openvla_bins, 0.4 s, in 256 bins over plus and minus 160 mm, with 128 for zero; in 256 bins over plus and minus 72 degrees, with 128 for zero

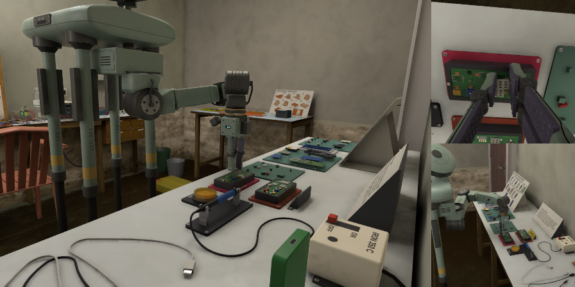R 55 63 861, -3 98 21, 54 -17 83, 16. Base. Camera 289, 3 -98 -21

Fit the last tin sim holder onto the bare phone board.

126 131 126 128 133 129 28 128 128 128
